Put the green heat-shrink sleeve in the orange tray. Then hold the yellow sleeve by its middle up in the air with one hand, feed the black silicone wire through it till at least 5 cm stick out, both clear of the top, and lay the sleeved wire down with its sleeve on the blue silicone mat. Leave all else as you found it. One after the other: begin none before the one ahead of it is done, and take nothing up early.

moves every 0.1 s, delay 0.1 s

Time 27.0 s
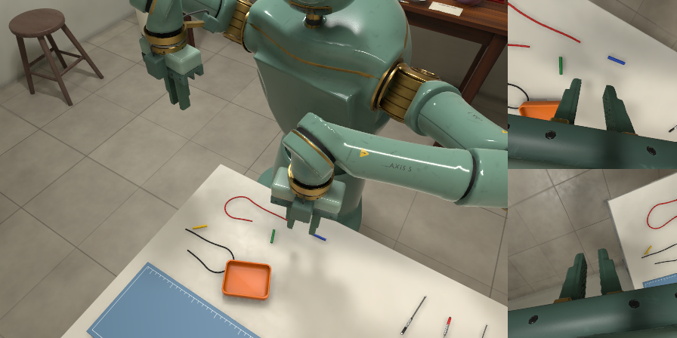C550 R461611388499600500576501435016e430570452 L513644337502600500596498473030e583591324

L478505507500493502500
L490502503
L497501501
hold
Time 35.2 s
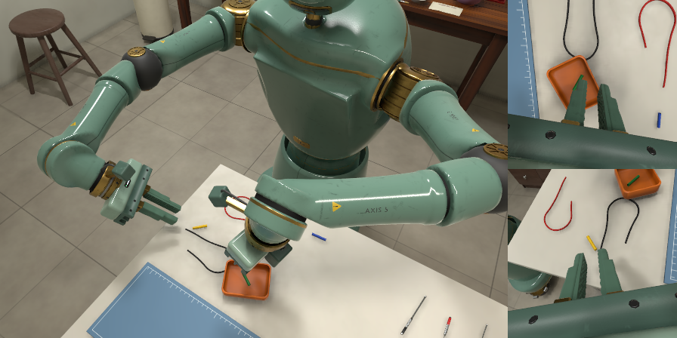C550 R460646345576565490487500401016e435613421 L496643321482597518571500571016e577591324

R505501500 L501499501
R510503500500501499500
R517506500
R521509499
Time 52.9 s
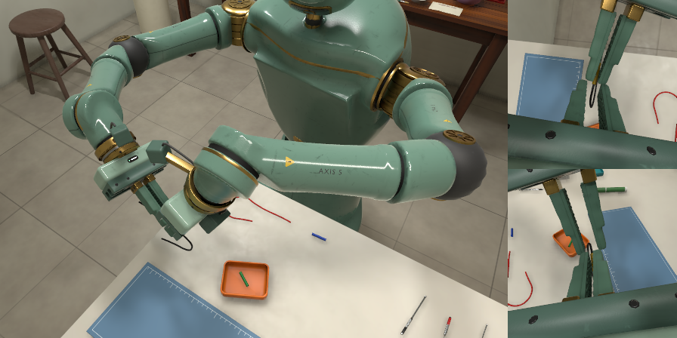C550 R463624328558552437437480425005e425613433 L466625326453587513558520579016e562588327

L506490498
L510485497
L515480495
L520477492
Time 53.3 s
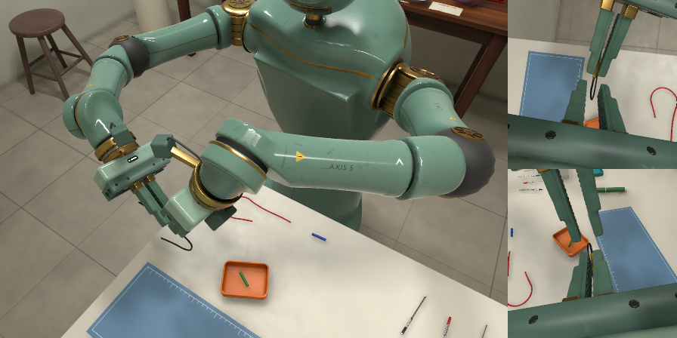C550 R463624328558552437437480425005e425613433 L470619324453587513558520579016e566586328

L524476488
L528476485
L528478485
L522484488
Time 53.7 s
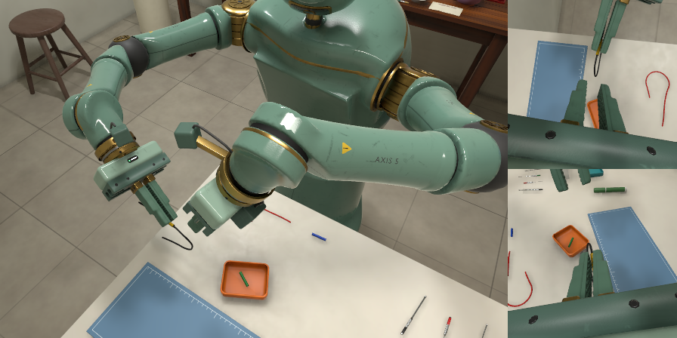C550 R463624328558552437437480425005e425613433 L482609317452587513558520579016e574583327

L513490493
L506495497
hold
hold
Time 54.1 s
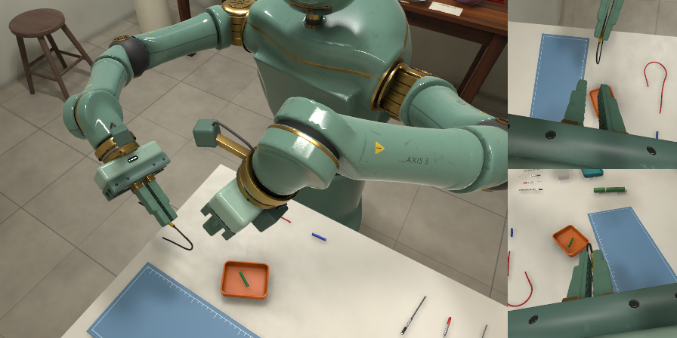C550 R463624328558552437437480425005e425613433 L484607316453587513558520579016e576582327

R499499498500502499500
R497499495500505499500
R494500490500508498500
R491501486500511497500
R488502482500515496500
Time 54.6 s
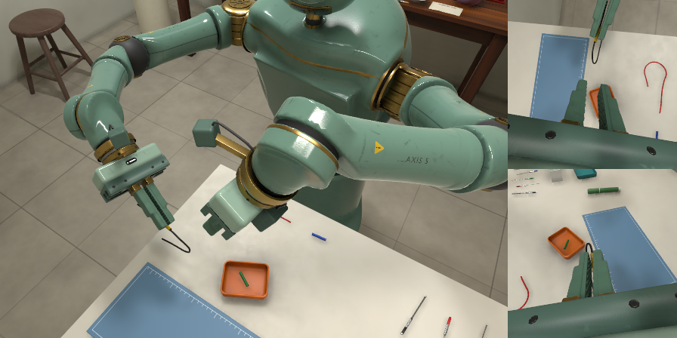C550 R461624325554550433430482431005e425614432 L484607316453587513558520579016e576582327

R487502479499518495500
R486501478499519495500
R486501478500519495500
R486501479500518496500
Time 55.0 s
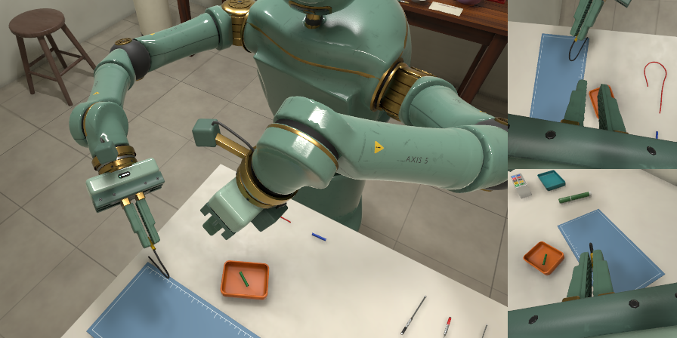C550 R455625316539547421414487450005e427613430 L484607316453587513558520579016e576582327

R485502479500518496500
R485502479500519495500
R486502480500519495500
R488503482499517496500
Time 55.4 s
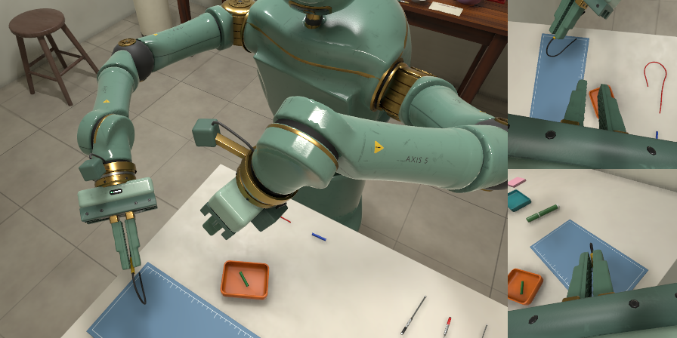C550 R449627306520545413404494474005e431611425 L484607316453587513558520579016e576582327

R489507483499516496500
R494512487500512497500e510498489
R500517490500509498500 Le501496502
R506522494502505499500
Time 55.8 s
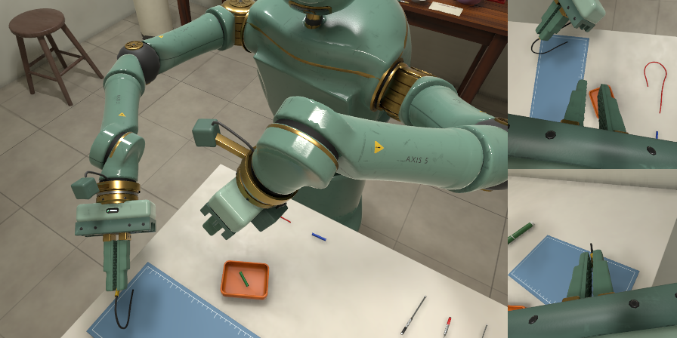C550 R446631300505544410400499494005e435611421 L484607316453587513558520579016e576582328

R512525497503502500500
R514524497505501500500
R517523497507500500500
R517521496509500501500
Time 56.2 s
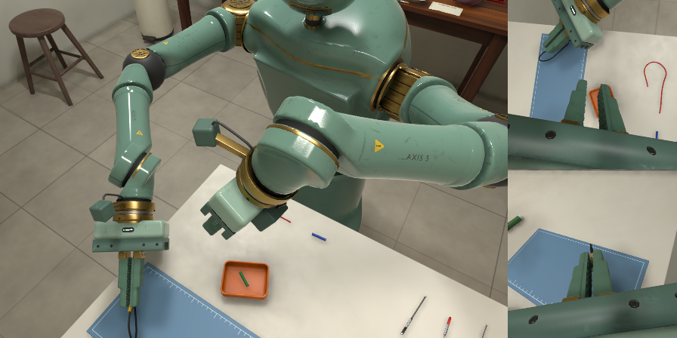C550 R451642297503550413400500497005e439614417 L484607316453587513558520579016e576581328

R517519496509500501500
R514517497508500500500
R511516498507500500500
R507513498506500500500
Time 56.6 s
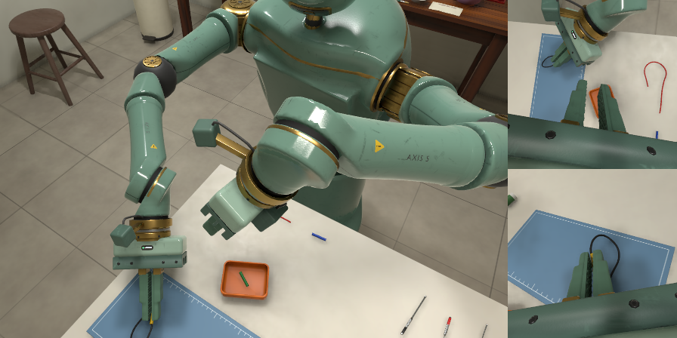C550 R457650296502560420400500497005e446615412 L484607316453587513558520579016e576581328

R505510499505500500500
R503506500
R502504500502500501500
hold
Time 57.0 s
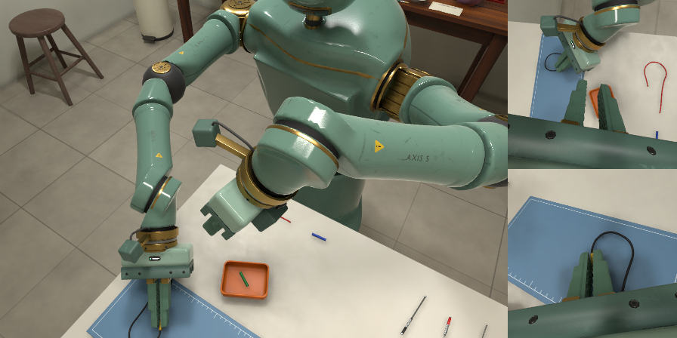C550 R458654295502564423400500497005e450615410 L484607316453587513558520579016e576581328

hold
hold
R500500500500500500511
hold
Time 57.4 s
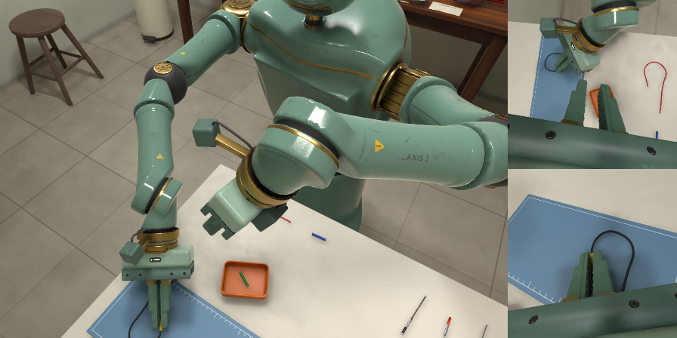C550 R458654295502564424400500497014e450615409 L484607316453587513558520579016e576581328

hold
hold
R501499501
R501496501
R500491502500500500540
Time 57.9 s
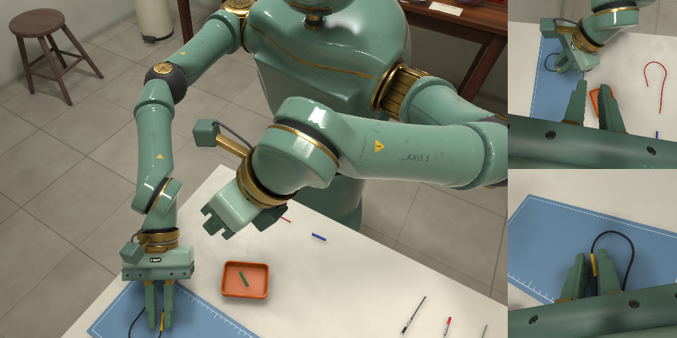C550 R458653295502565424400500497016e450615409 L484607316453587513558520579016e576581328

R500483507500500500540
R500476514500500500540
R499471523500500500527
R499469530
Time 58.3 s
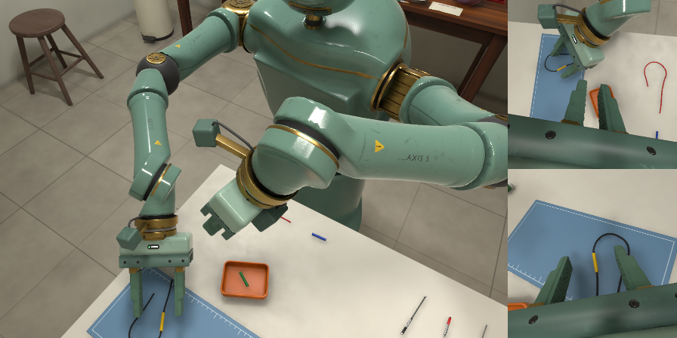C550 R458643302502564423400499497075e443609414 L484607316453587513558520579016e576581328

R499468533
R499471532
R500478525
R500485516
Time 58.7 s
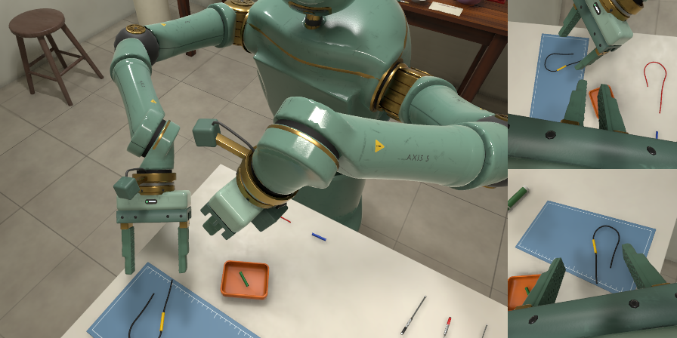C550 R458632314502564423400499497075e434600424 L484607316453587513558520579016e576581328

R501492508
hold
hold
hold
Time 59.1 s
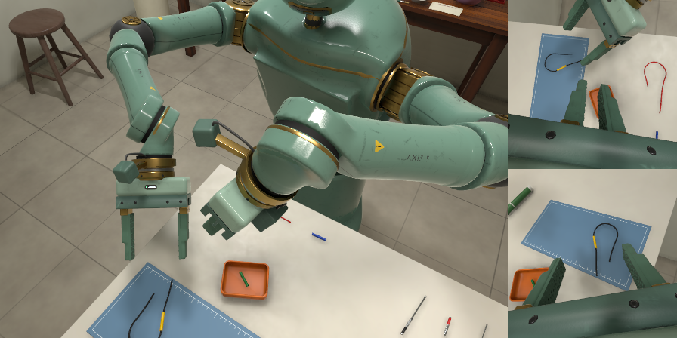C550 R458631315502565424400500497075e433598426 L484607316453587513558520579016e576581328

hold
R500499501
hold
hold
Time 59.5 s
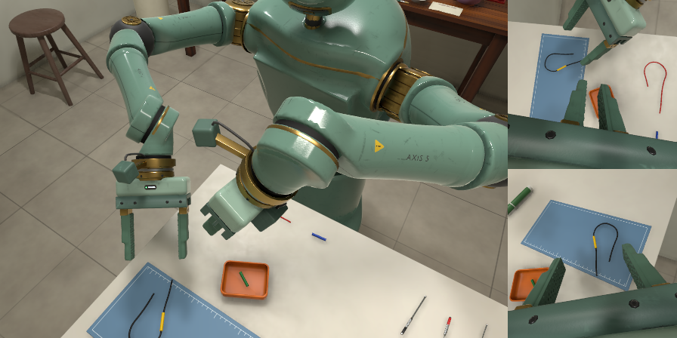C550 R458631315502565424400500497075e433598426 L484607316453587513558520579016e576581328

hold
hold
hold
hold
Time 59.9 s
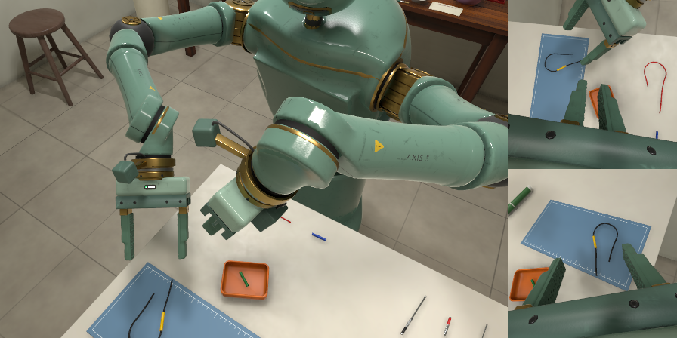C550 R458631315502565424400500497075e433598426 L484607316453587513558520579016e576581328

done
